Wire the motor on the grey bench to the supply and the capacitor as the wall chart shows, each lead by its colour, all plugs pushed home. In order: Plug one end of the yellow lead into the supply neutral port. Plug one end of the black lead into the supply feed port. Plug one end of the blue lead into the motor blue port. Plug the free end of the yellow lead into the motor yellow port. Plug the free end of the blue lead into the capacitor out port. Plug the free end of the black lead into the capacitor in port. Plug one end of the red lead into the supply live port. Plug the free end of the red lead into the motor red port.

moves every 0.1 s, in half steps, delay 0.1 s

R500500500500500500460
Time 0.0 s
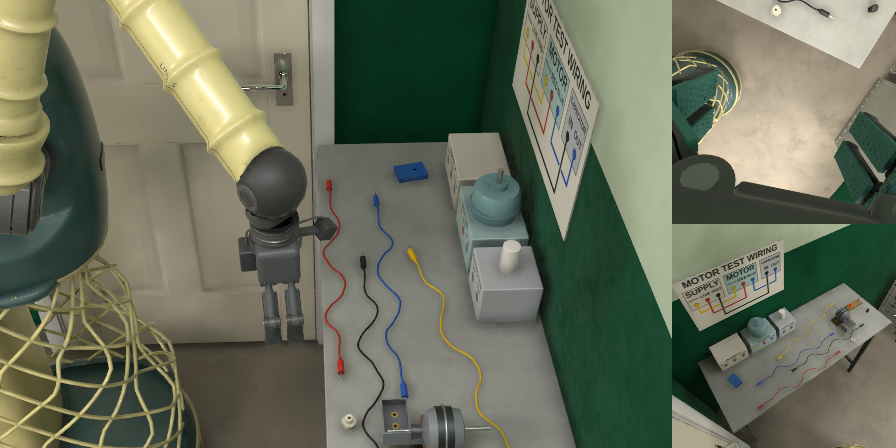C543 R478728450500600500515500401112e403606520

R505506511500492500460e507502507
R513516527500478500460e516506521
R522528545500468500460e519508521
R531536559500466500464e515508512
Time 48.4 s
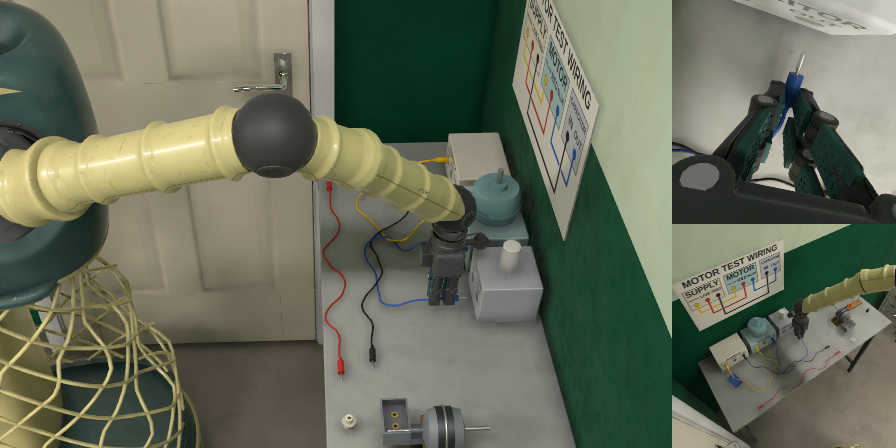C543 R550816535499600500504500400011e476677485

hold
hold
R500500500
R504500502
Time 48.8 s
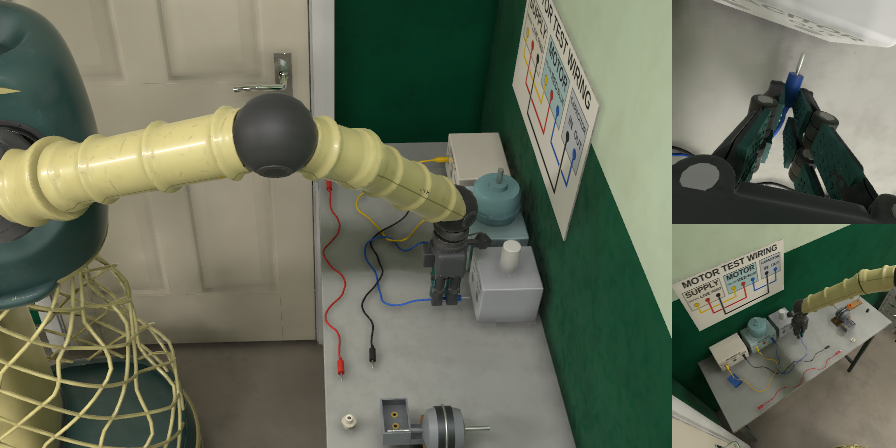C543 R551816535500600500504500400011e477677485

R509498503e505510497
R511498502
R511500502
R510500501
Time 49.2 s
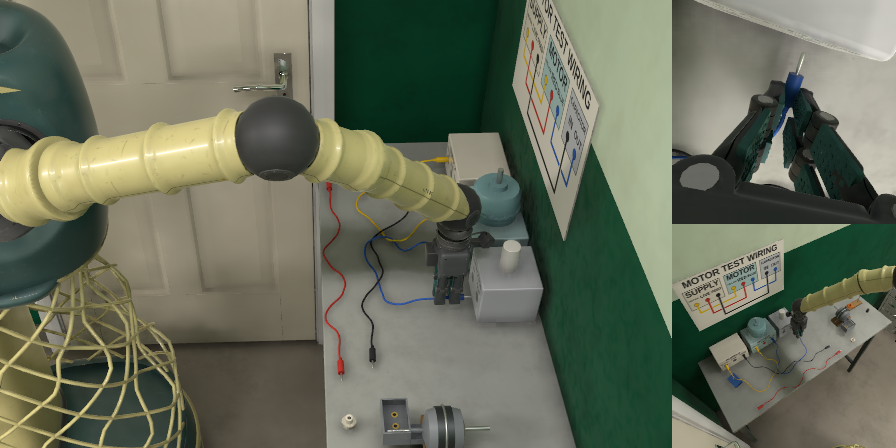C543 R553816536500600500504500400011e477679485

R510498501
R510498501
R510500501
R511500502
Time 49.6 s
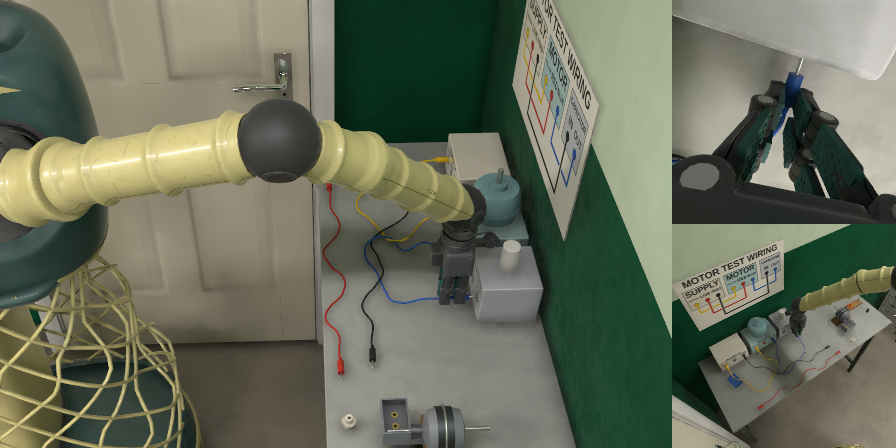C543 R555816536500600500504500400011e478680485

R513500501
R513500501
R513500501
R513498501
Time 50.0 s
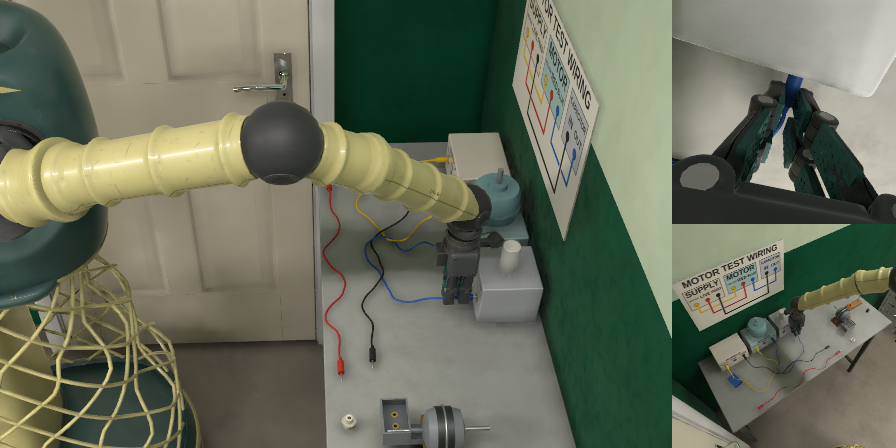C543 R557816536500600500504500400011e479682486

R514498500
R517500501
R519500500
R517500501
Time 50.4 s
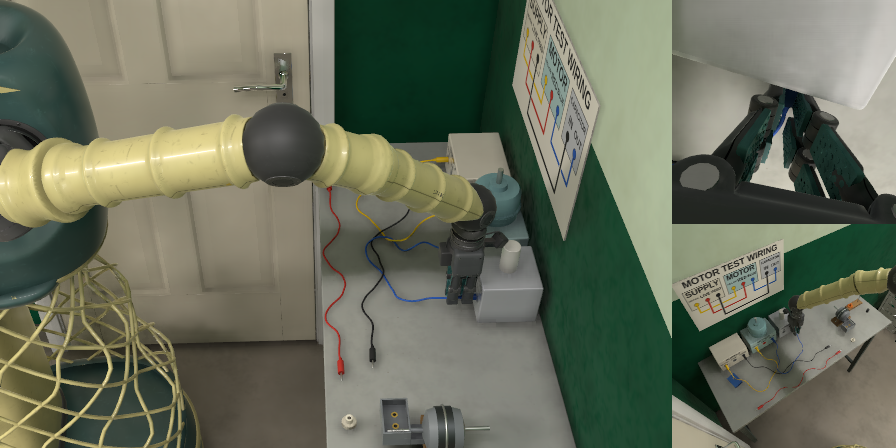C543 R559816536499600500504500400011e479683486

R522500500
R503502501500500500500
R502502499501500497500
hold
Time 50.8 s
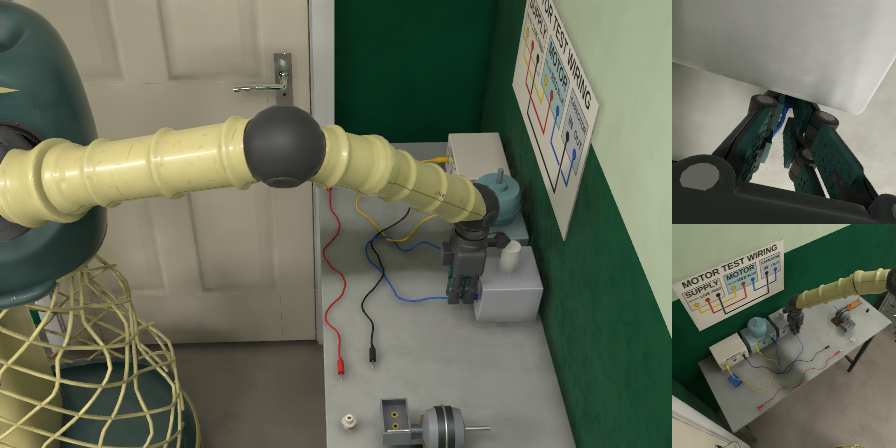C543 R559816536498600500504500400011e480684487

R503500501
hold
hold
R500500500
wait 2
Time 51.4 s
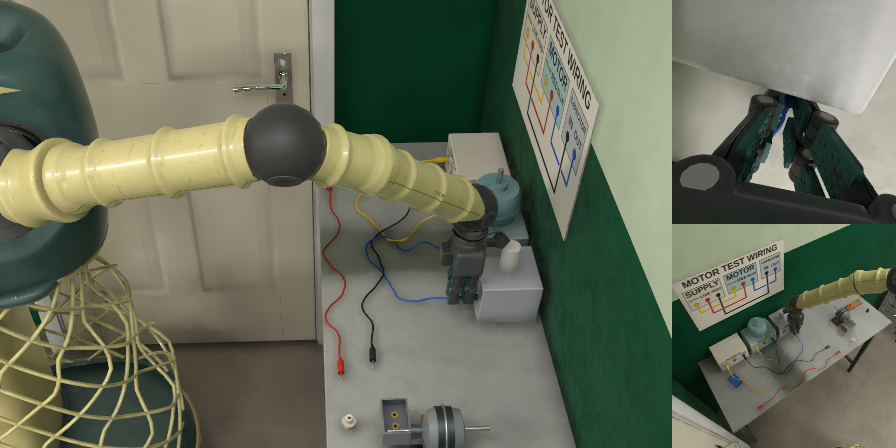C543 R559816536499600500504500400011e480683487

hold
R500500500500500500517
hold
hold
hold
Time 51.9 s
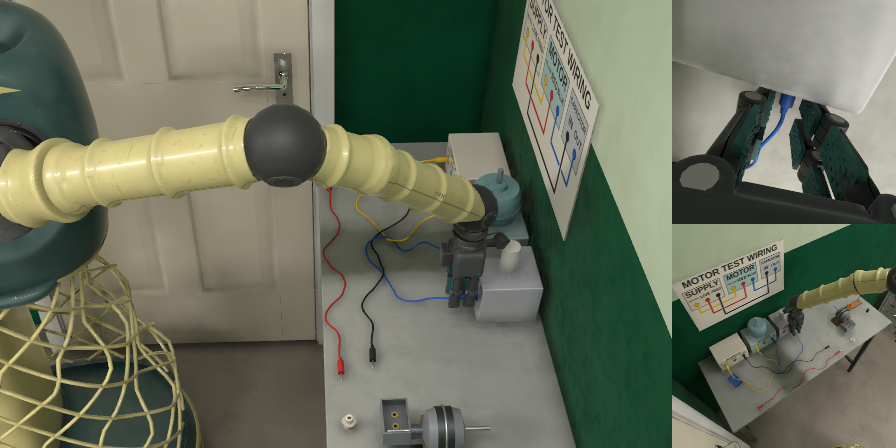C543 R559816536499600500504501400028e479683486

hold
R497486502
R493468500499500498500
R479460497499506498500
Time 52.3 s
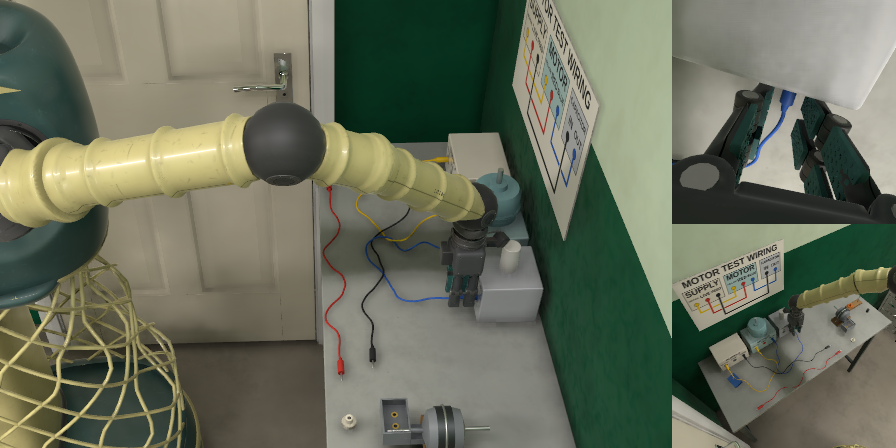C543 R559815536499600500504500400028e479682486

R457466497500512500508
R445478492500526500500
R442490487500542500500e475450497
R441496483501552502500e476454504
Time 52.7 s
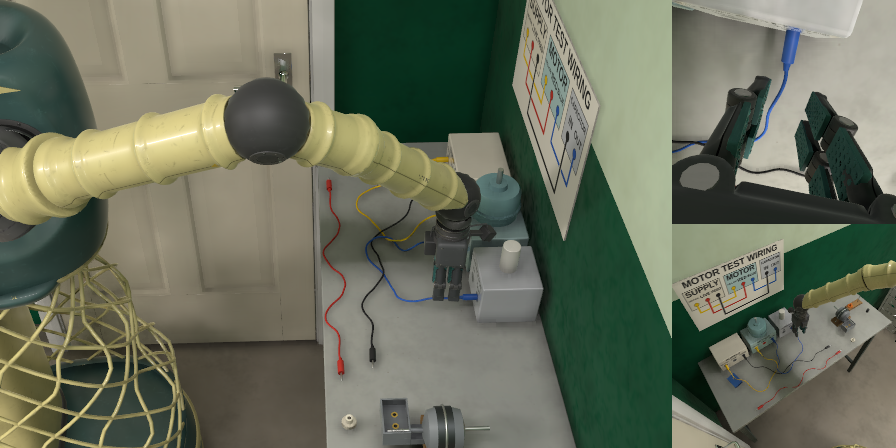C543 R550808535501600500489500401036e474672485

R443496477501556502500e477454508
R448496474498554501500e476456511
R449498469498554501500
R449500469501556502500
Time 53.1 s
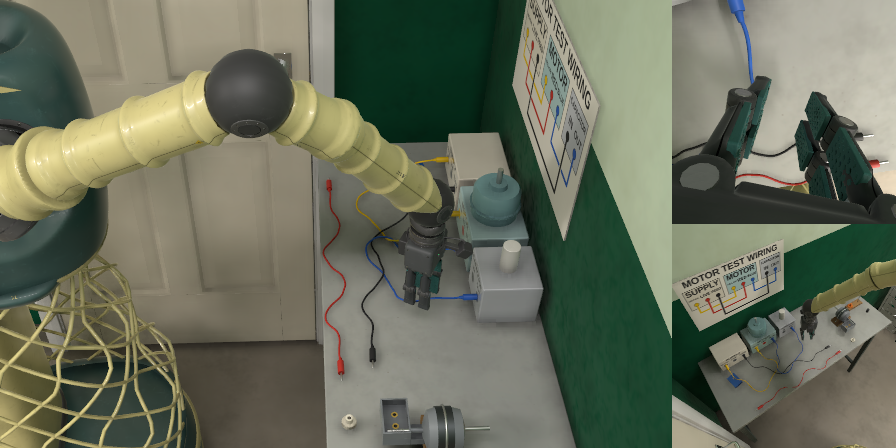C543 R538808529501600500450500413036e469662487

R449500466501556502500
R451500465500554500500
R451502465500554500500
R452508467499554503500e485476517
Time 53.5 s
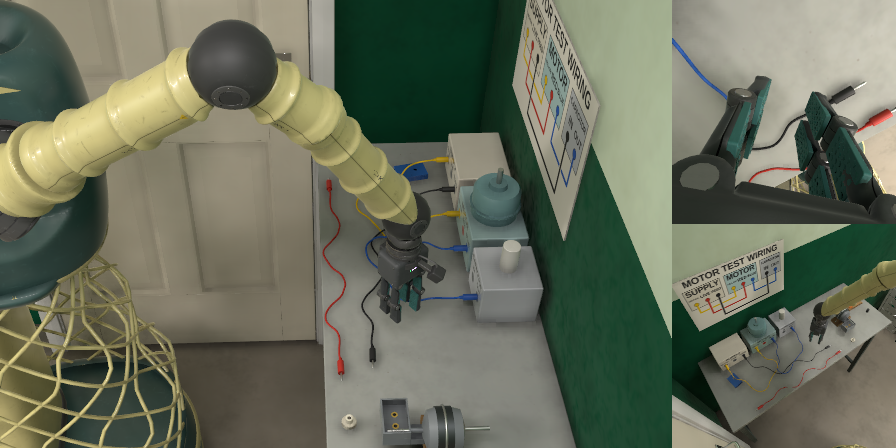C543 R527808521501600500419501442036e464653490

R455514467499554503500e490484518
R457526470500554500500e499490524
R464534478500554500500e508500531
R474534486498544501500e512510530
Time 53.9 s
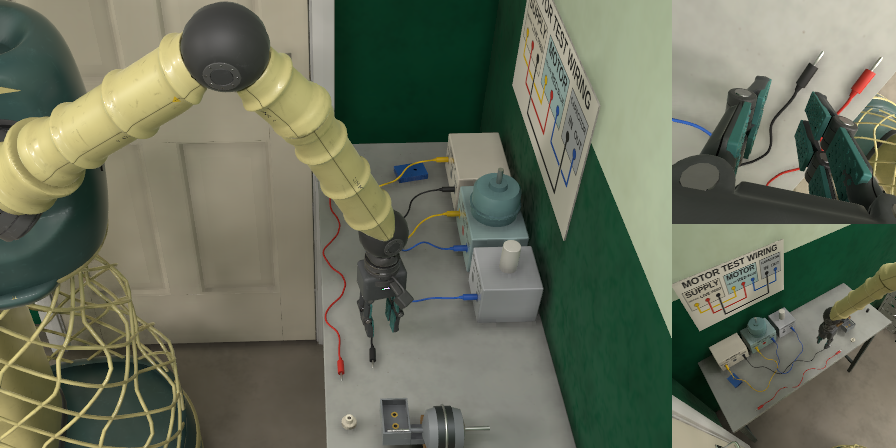C543 R517812515500600501402500480036e461649495

R485532491498530501500e514514522
R492522495500516500500e510512512
hold
hold
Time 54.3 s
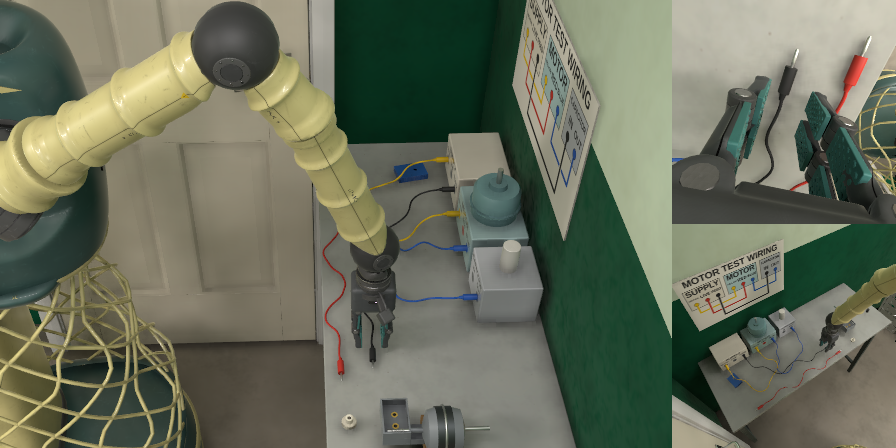C543 R514818513500600500400500500036e464651499

hold
R500500500
hold
R500502500500500500484
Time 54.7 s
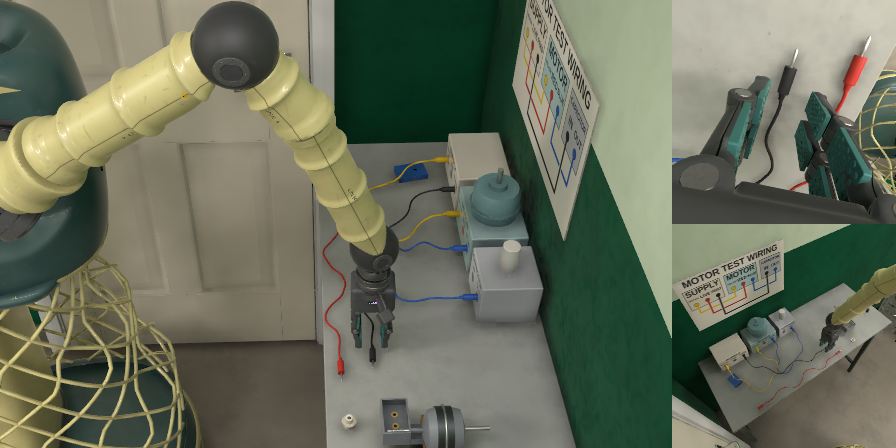C543 R514818513500600500400500500036e464651499

R502512503
R505522504500502500500
R504528502
R503526501
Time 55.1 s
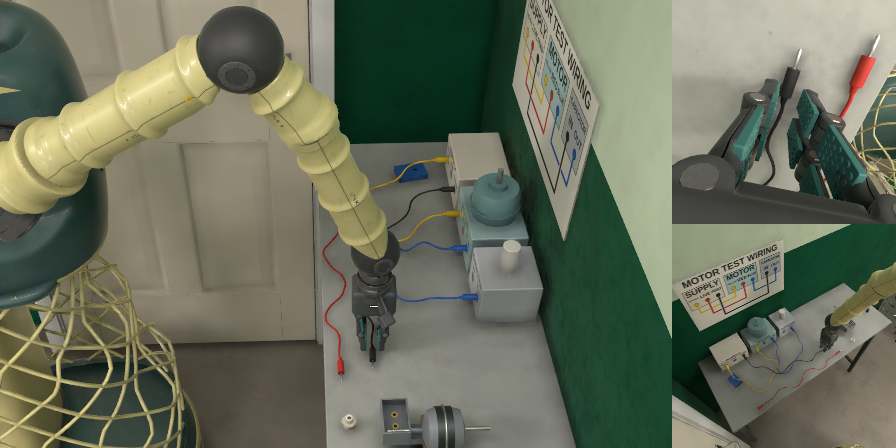C543 R515822513500600500400500501020e466653500

R500520500
R498512501
R498506501
hold
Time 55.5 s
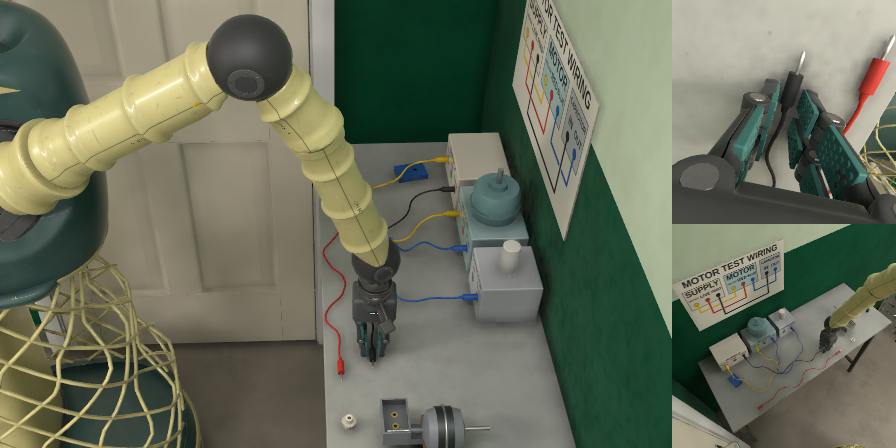C543 R515826513500600500400500501020e468657501

hold
R500498500500500500480
hold
hold
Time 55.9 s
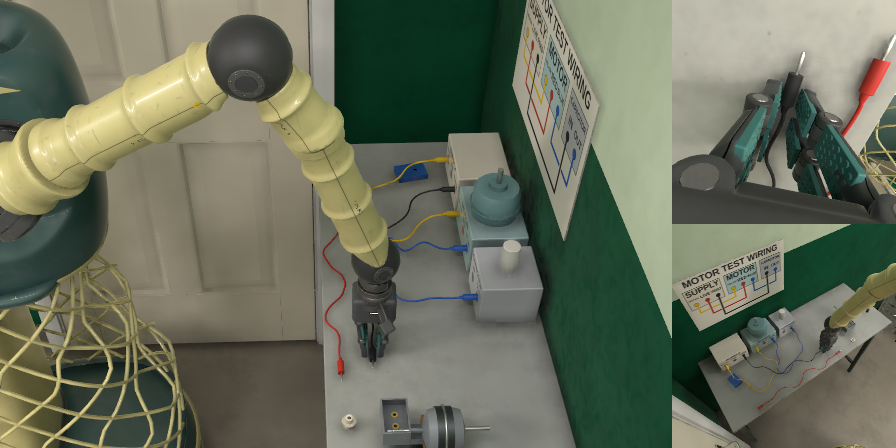C543 R515826513500600500400500501012e468657501

hold
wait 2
R502482503500490500500
R503462505500480500500
R504442509500464500500
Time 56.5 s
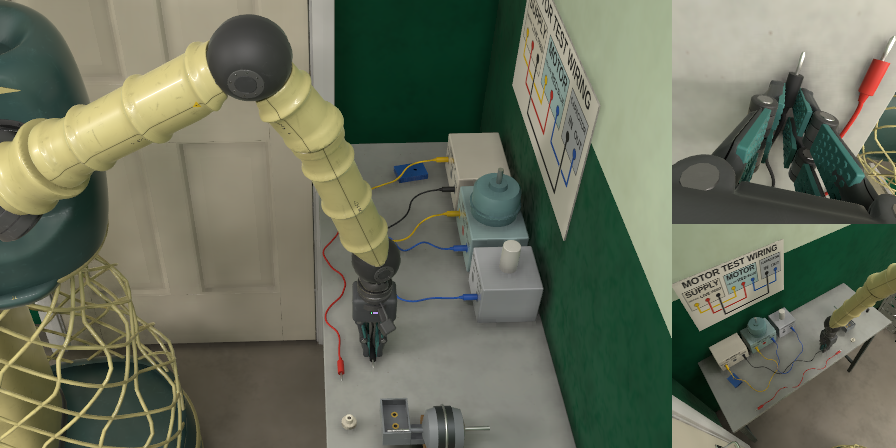C543 R515824513500600500400500498011e468656500

R507434515500450500500e468464461
R520440527500444500500e474476464
R533452543498442501500e489492476
R540472558498442501500
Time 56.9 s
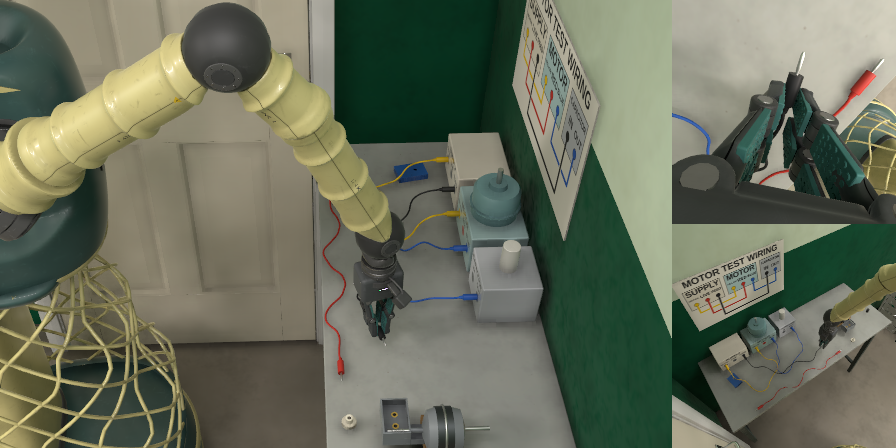C543 R518811517500600500406501465011e461649494

R545488566500444500500
R545498566500444500500
R545500566500444500500
R545500566502442499500e528542496
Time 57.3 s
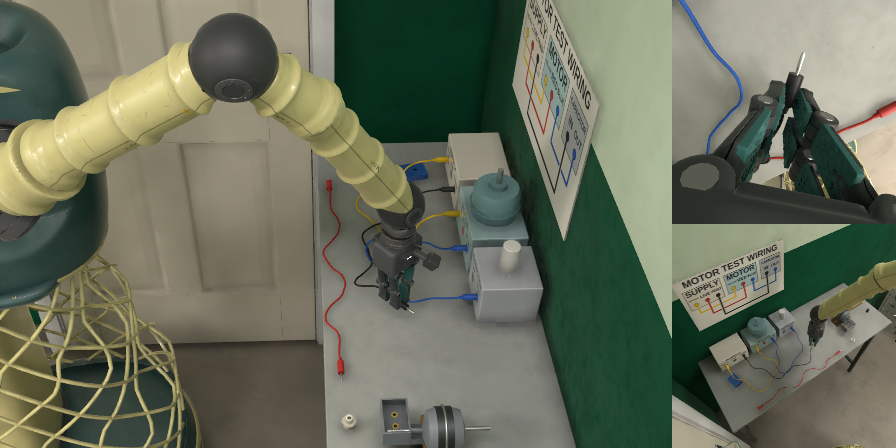C543 R527807530499600499430499428011e465653493

R548502564502442499500e529546493
R552510555502444499500e534554497
R555520545500444500500e535560499
R556528531501444497500e534564494
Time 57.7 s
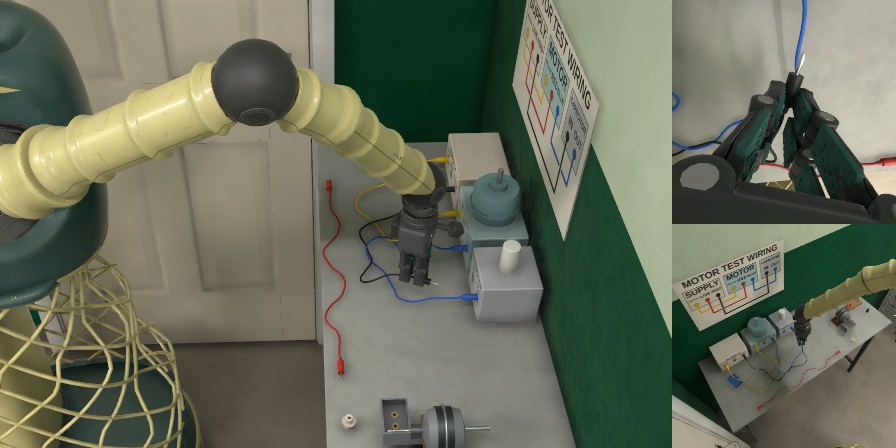C543 R538808544499600500467500405011e471663493

R550530518501448497500e530562490
R539526508502466499500e521548496
R527522502e514532503
R514512500e507514503
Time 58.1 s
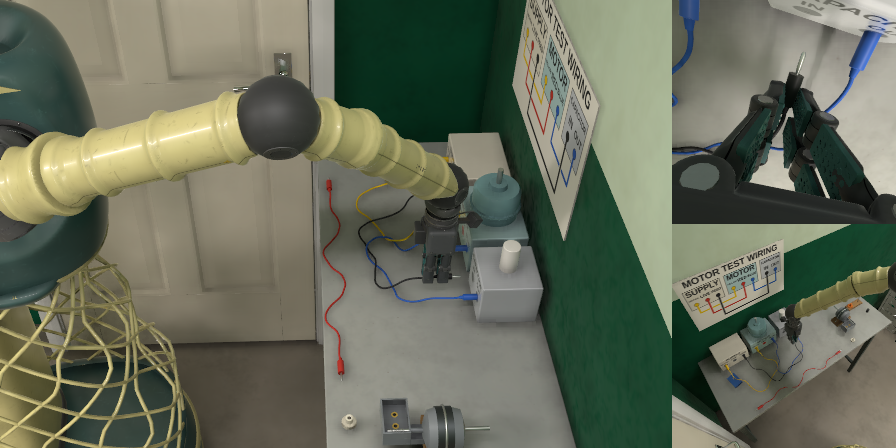C543 R548815548499600500503500400011e478676492

R503502501499500498500e503504501
Re500498500
hold
R501500502
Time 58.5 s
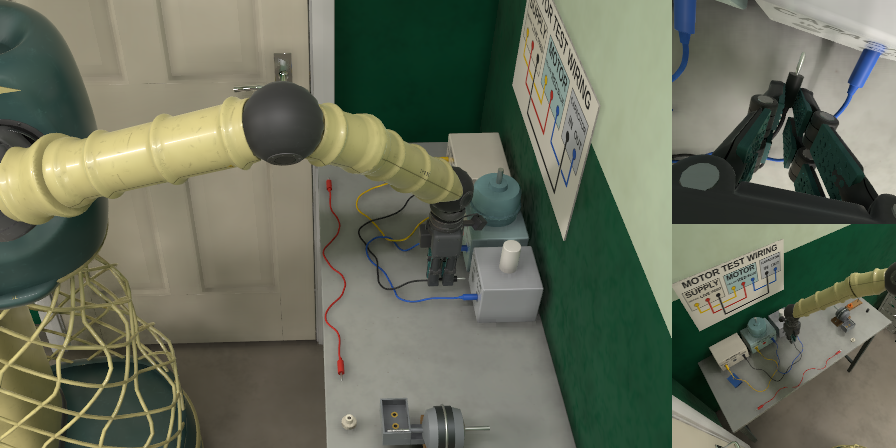C543 R550816548500600500504500400011e479678493

R505500504
R508500505
R509500503
R509500503
